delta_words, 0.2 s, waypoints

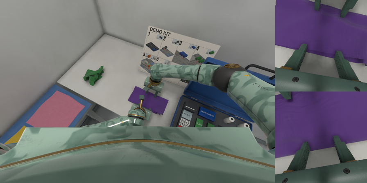R 91 655 318, -8 99 -15, -89 0 45, 52. L 41 654 220, 24 82 52, 91 1 -42, 61. Base. Head 0 63. Camera 671, 0 89 45, 100 0 0

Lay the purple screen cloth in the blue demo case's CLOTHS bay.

R right 1 down 1 away 1 tipaway 0 open 1 L right 0 tipaway 0 open 1 B500500500
